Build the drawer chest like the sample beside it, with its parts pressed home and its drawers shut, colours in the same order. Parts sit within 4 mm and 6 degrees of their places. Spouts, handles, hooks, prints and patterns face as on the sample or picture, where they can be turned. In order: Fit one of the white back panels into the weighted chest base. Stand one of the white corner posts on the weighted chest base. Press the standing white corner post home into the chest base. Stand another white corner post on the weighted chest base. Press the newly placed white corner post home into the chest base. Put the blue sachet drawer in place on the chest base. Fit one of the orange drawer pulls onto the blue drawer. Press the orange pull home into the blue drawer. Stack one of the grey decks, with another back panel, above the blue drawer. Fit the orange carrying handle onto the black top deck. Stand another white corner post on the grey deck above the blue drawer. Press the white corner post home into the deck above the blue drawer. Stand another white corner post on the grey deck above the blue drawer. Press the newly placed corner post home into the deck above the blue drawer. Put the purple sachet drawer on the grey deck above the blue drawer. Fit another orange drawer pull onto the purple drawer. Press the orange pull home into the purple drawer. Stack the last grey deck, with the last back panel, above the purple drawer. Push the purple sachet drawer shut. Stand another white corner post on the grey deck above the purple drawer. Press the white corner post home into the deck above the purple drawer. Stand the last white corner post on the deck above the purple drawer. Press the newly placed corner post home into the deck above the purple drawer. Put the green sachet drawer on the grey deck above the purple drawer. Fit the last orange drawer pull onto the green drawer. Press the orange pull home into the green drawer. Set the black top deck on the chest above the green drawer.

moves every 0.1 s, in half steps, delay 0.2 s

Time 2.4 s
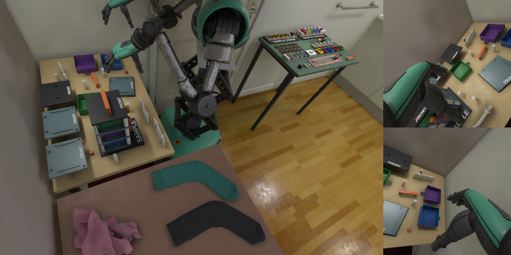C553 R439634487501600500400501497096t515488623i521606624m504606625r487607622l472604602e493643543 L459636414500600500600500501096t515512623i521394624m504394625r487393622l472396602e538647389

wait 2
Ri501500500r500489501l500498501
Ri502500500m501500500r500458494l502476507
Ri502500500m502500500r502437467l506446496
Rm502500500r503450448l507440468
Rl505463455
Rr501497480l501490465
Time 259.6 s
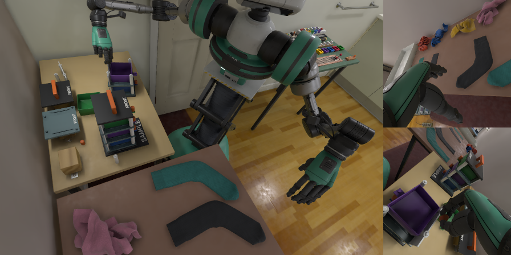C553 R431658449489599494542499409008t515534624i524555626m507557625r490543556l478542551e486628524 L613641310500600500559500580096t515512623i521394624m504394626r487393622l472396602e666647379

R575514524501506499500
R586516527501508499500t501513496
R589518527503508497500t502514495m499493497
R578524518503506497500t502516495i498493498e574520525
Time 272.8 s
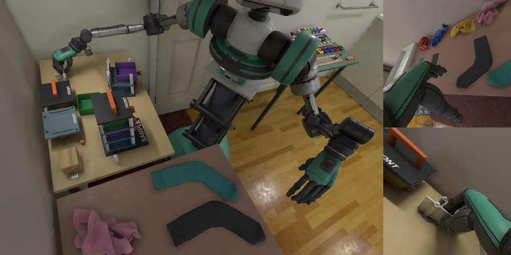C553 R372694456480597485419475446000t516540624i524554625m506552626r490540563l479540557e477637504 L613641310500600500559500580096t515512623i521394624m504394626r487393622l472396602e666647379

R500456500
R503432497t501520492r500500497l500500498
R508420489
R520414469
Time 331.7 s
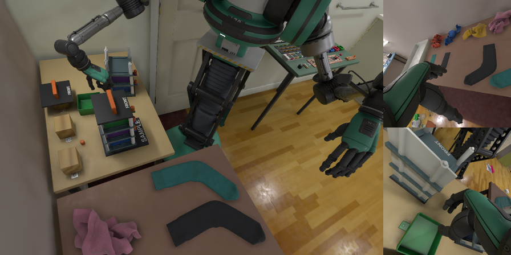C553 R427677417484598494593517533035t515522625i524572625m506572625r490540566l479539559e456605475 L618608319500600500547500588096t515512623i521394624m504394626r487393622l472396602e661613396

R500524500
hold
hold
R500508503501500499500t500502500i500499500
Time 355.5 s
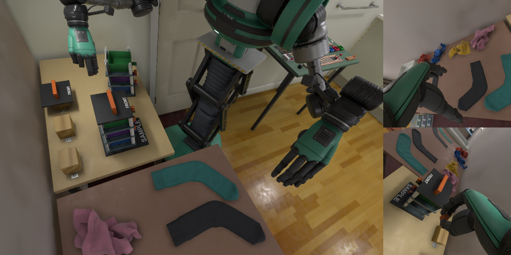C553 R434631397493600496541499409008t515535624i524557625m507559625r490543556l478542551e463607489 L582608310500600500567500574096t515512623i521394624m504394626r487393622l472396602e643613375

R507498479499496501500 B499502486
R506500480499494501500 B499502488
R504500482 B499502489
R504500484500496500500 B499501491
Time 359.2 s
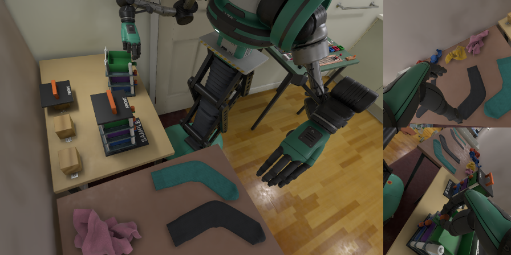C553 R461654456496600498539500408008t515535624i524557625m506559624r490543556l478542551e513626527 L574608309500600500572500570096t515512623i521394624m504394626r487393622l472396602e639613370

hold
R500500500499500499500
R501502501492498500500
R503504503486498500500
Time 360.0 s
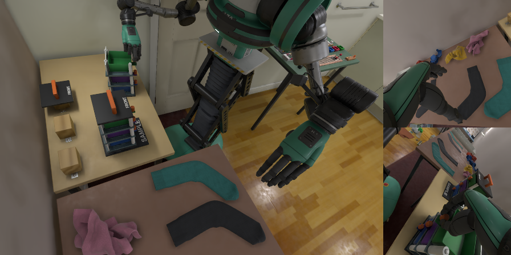C553 R462655456496599490539493408008t515535624i524557625m506559624r490543556l478542551e517626527 L574608309500600500572500569096t515512623i521394624m504394626r487393622l472396602e639613370

R499508501
R499508501
hold
hold
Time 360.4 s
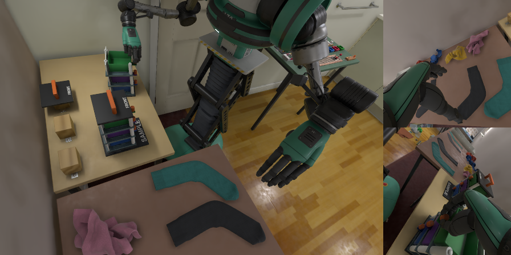C553 R461657456496599490539493408008t515535624i524557625m506559624r490543556l478542551e517626527 L574608309500600500572500570096t515512623i521394624m504394626r487393622l472396602e639613370

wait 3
R499500501
hold
R499498501
hold
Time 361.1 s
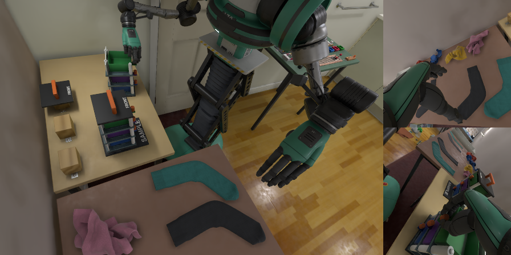C553 R461658457496599490539493408008t515535624i524557625m506559624r490543556l478542551e517626527 L574608309500600500572500570096t515512623i521394624m504394626r487393622l472396602e639613370

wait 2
R500498500t500507498i499496499m500496499
R500496500t499500500i500499500m500499500
Rt500499500i500501500m500501500
Rt500499500i500502500m500502500
Rt500499500i500503500
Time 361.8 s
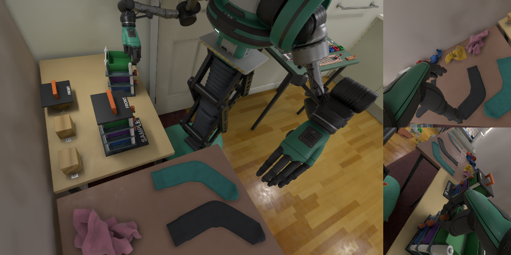C553 R461657457496599490539493408010t515533624i524557626m506559625r490543556l478542551e517626527 L574608309500600500572500570096t515512623i521394624m504394626r487393622l472396602e639613370

Rt500498500i500503500m500503500
Rt500492500i500510500m500509500r500500503l500499501
R500494500t500487500i500514500m500514500r500499503l501498505
R500476500t500483500i500518500m500517500r500498507l500499504
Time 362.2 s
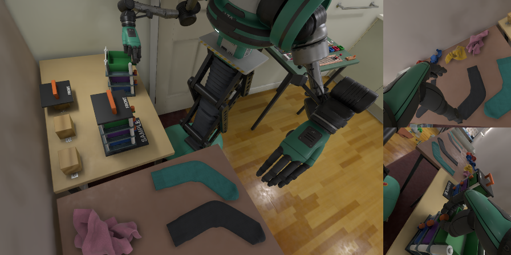C553 R461657457496599490539493408015t515532624i524561626m506563625r490543556l478542551e517626527 L574608309500600500572500570096t515512623i521394624m504394626r487393622l472396602e639613370

R497458500500502500500t500485500i500515500m500514500r500499504l500499503
R496450499503514500500l500500502
R494450497507526499500r500500502
R490462496508534497500l500500502e499506490
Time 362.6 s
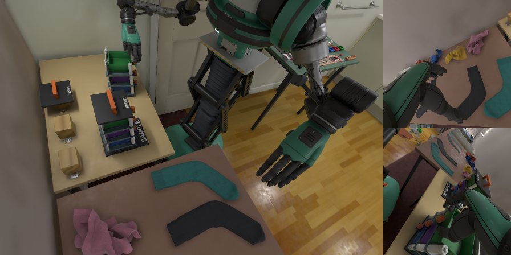C553 R461651457496599491538493408053t515513624i524581626m506582625r490541562l478540556e515626527 L574608309500600500572500570096t515512623i521394624m504394626r487393622l472396602e639613370

R489476494507536499500r500500502e503508489
R489486494507536499500r500500502l500500502e507508490
R489492497508536497500
R489496497507538496500l501500501
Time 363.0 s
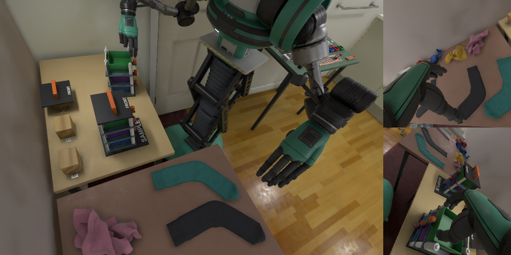C553 R459644456496600498514498401058t515511624i524583626m506583625r490541564l478540558e516627526 L574608309500600500572500570096t515512623i521394624m504394626r487393622l472396602e639613370

R487502496507538496500r500499501
R487506496508536497500
R487510496507536499500
R487512496506536497500
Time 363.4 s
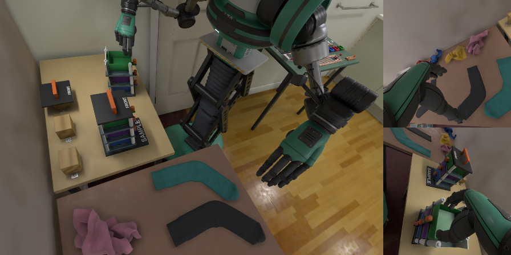C553 R456644456500600505486505401058t515510624i524583626m506583625r490540566l479540559e516628524 L574608309500600500572500570096t515512623i521394624m504394626r487393622l472396602e639613370

R486514497507538496500
R486516497507538496500
R489516497507536496500
R490512499506536494500
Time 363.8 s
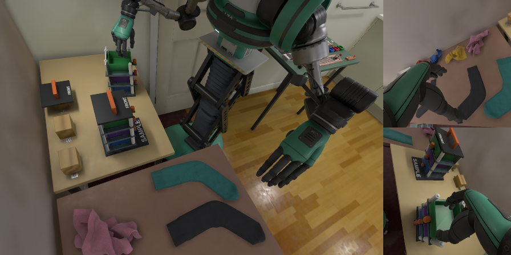C553 R454647455505599510460511409058t515510624i524583626m506583625r490540566l479540559e517630521 L574608309500600500572500570096t515512623i521394624m504394626r487393622l472396602e639613370

R492508497506536494500e506512475
R492506497506536494500
R494504497506538494500
R496500499504538496500
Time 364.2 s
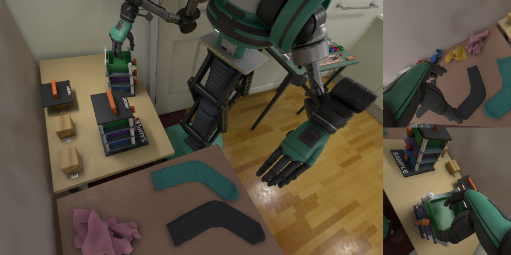C553 R452649454512599512438517424058t515510624i524583626m506583625r490540566l479540559e518632516 L574608309500600500572500570096t515512623i521394624m504394626r487393622l472396602e639613370

R497496500504536496500
R497494500506536494500
R500492500504536493500
R500490500504536493500
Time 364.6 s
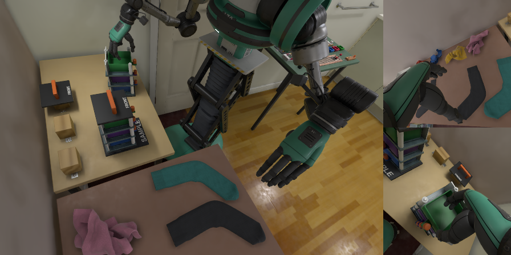C553 R451649454519597511420522445058t515510624i524583626m506583625r490540566l479540559e518634511 L574608309500600500572500570096t515512623i521394624m504394626r487393622l472396602e639613370

R501492501504536493500
R503508500504534493500e496502490
R503524500501530493500e497498508
R501536501501518496500e507498516
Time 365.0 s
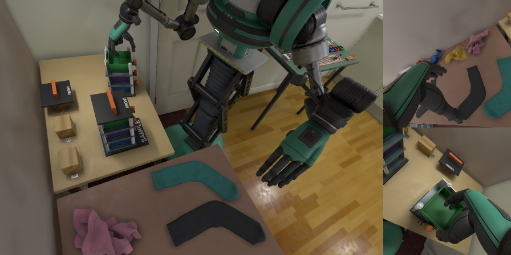C553 R452648454527596508409529469058t515510624i524583626m506583625r490540566l479540559e516635506 L574608309500600500572500570096t515512623i521394624m504394626r487393622l472396602e639613370

R501540501e514500511
R500526500500502500500
hold
hold
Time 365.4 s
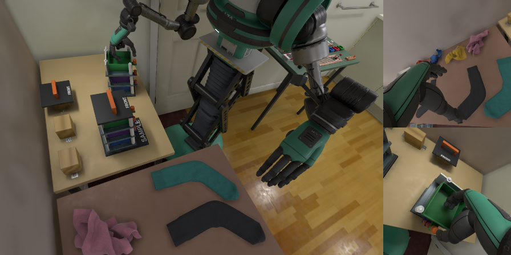C553 R452655454531595506407531479058t515510624i524583626m506583625r490540566l479540559e518635508 L574608309500600500572500569096t515512623i521394624m504394626r487393622l472396602e639613370

hold
R500502500500498500500
R500506497
R501510499500498500500
R501514499
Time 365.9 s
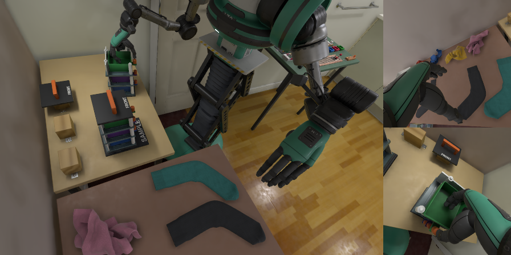C553 R452656454531595506407531479058t515510624i524583626m506583625r490540566l479540559e518635508 L574608309500600500572500570096t515512623i521394624m504394626r487393622l472396602e639613370

R500518500
R501522501
R503526503501500499500t501502500
R503532503503500497500i500502500
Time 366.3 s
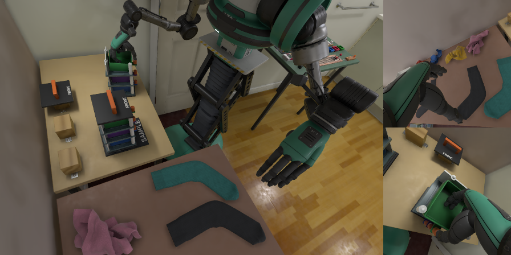C553 R452658454531595506407531479060t514508624i524582626m506583625r490540566l479540559e519634509 L574608309500600500572500570096t515512623i521394624m504394626r487393622l472396602e639613370

R506534503t502505501
R506534503t502507501i500504500
Rt502509501
R496502501500500500500t503510501i500506500m500502500
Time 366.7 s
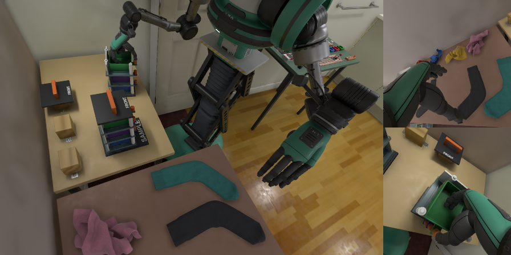C553 R452659453531595506408532479062t514505624i524580625m506582625r490540566l479540559e519635508 L575608309500600500572500570096t515512623i521394624m504394626r487393622l472396602e639613370

Rt503511501i500507500m500503500
hold
Rt502508500i500501500m500500501
Rt502509500i500500501
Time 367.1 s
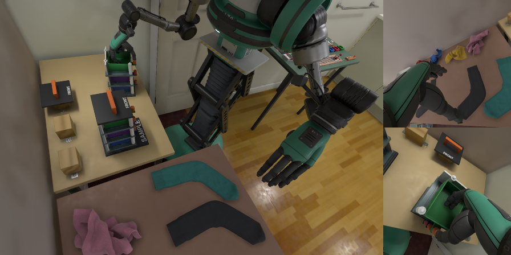C553 R451658453532594506408533479062t515508624i524585625m506584625r490540566l479540559e518635508 L574608309500600500572500569096t515512623i521394624m504394626r487393622l472396602e639613369

R500506500m500499500
R500504500i500499500
R500502500
R500500500t502509500i500499500
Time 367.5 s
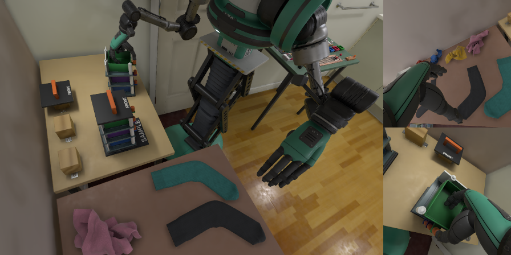C553 R452658454532595506408532479061t515509624i524585626m506584625r490540566l479540559e518635508 L574608309500600500572500570096t515512623i521394624m504394626r487393622l472396602e639613370

R500500500t501505500i500499500
R500498500
R501496501500500503500t500503500
R501496501499500504500
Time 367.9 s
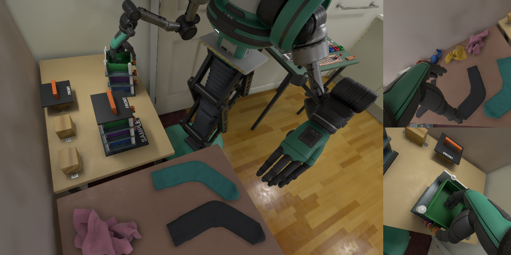C553 R452658454532595506408532479058t515511625i523584626m506584625r490540566l479540559e518635508 L574608309500600500572500569096t515512623i521394624m504394626r487393622l472396602e639613370

Rt500501500
R500496500
R500492500t499500500
R500486500t500499500
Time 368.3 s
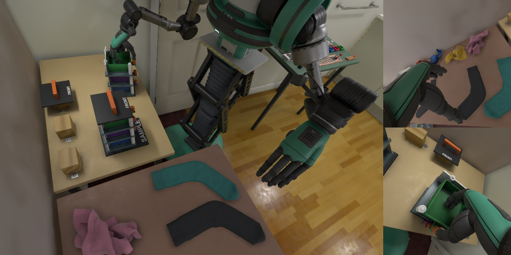C553 R452657454530595506407531479056t515512625i523584625m506584625r490540566l479540559e519635509 L574608309500600500572500570096t515512623i521394624m504394626r487393622l472396602e639613370

R497480500501500499500t500498500
R496474499t500498500
R497468500
R500476500t500499500
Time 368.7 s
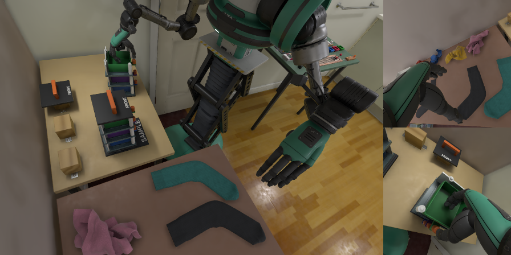C553 R452654454530595506407531479057t515512624i523584625m506584625r490540566l479540559e517634507 L574608309500600500572500570096t515512623i521394624m504394626r487393622l472396602e639613370

hold
hold
hold
R494488511500498500500t500504500i500496500m500496500
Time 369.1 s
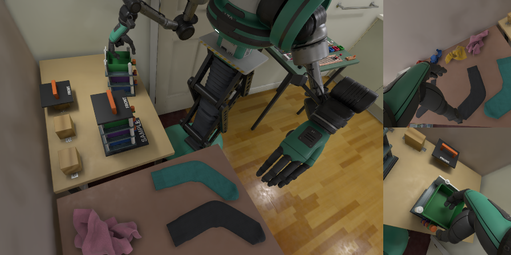C553 R452650454531595506407531479058t515511624i523584625m506584625r490540566l479540559e515634507 L574608309500600500572500570096t515512623i521394624m504394626r487393622l472396602e639613370

R484478524500496503500t500505500i500495500m500495500
R472476545500494506500i500495500m500495500
R462478564501492507500t500505500i500498500m500498500
R448480572503492508500t501514498i500493499m500493499r500501498l500500498
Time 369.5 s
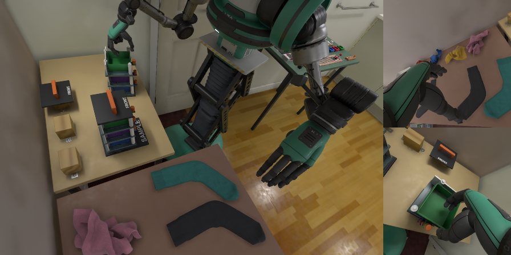C553 R448647459528596507407529476049t515515625i523579625m506579625r490540566l479540559e514634509 L574608309500600500572500570096t515512623i521394624m504394626r487393622l472396602e639613370

R434484569503490508500t500502500i500498500m500498500r499500500l500499500
R418490554503490508500t500496500i500501500m500501500r500500501
R405494533501492510500t499493501
R400500513500494508500l500500501
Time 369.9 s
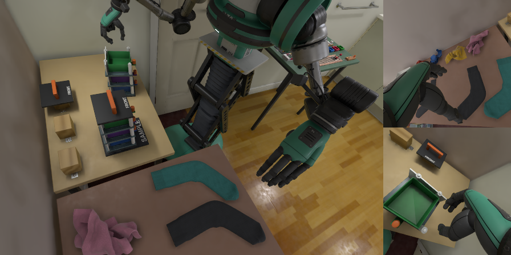C553 R434644473522597510408524470041t515520624i523576625m506576625r490540566l479539559e508631515 L574608309500600500572500569096t515512623i521394624m504394626r487393622l472396602e639613370

R397504499501496507500
R398508486501496507500
R401510477500496506500
R404512469500498506500
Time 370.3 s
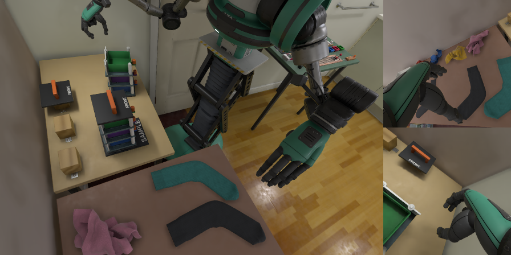C553 R412644474517598512408520466047t515516625i523578625m506578625r490540566l478539560e494626512 L574608309500600500572500570096t515512623i521394624m504394626r487393622l472396602e639613370

R405514459501498507500
R411516448500496508500
R419518436500496508500
R433520425500496508500
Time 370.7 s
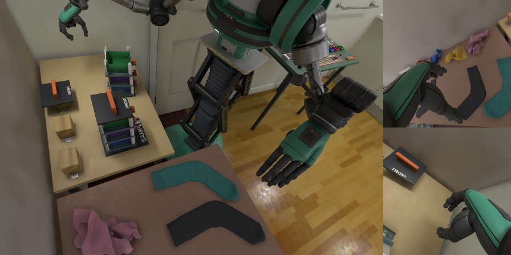C553 R392648466514598512408517464047t515516625i523578625m506578625r490540566l478539560e480619503 L574608309500600500572500570096t515512623i521394624m504394626r487393622l472396602e639613370

R448520414499496510500
R465522402499496513500
R480522395499494513500
R496522394500494511500
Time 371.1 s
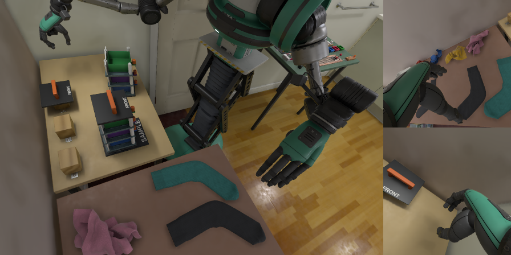C553 R380652448508599512409512461047t515516625i523578625m506578625r490540566l478539560e472613490 L574608309500600500572500570096t515512623i521394624m504394626r487393622l472396602e639613370

R506520395500496511500
R513524397499496510500
R514526401499496510500
R513534417500496508500
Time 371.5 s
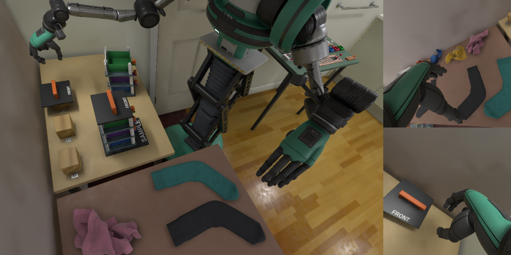C553 R380657426500599512410505458047t515516625i523578625m506578625r490540566l478539560e472612477 L574608309500600500572500570096t515512623i521394624m504394626r487393622l472396602e639613370

R511538435499496507500
R507542465
R503538489
R501524499
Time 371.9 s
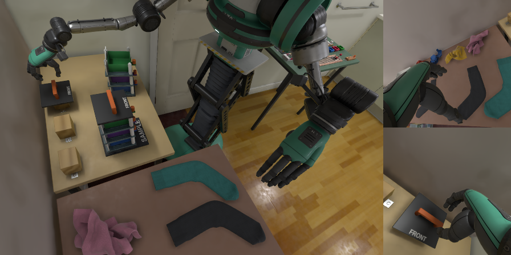C553 R382664412495599512410501456047t515516625i523578625m506578625r490540566l478539560e473610469 L574608309500600500572500570096t515512623i521394624m504394626r487393622l472396602e639613370

R500508500
hold
hold
R501510501t500504500i500498500m500498500
R500520503501500501500t500506500i500495500m500495500
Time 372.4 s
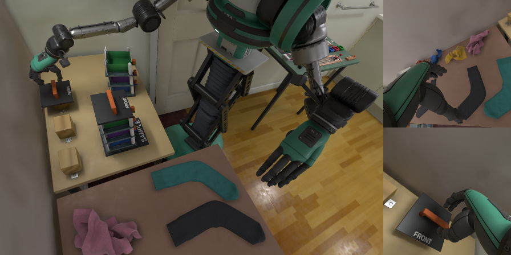C553 R382668412495599512410501456047t515516625i523578625m506578625r490540566l478539560e473610468 L574608309500600500572500570096t515512623i521394624m504394626r487393622l472396602e639613370

R501530501t500506500
R500530500t500505500i500495500m500495500
R500528500t500505500i500496500m500495500
R500520500t500505500i500496500m500495500
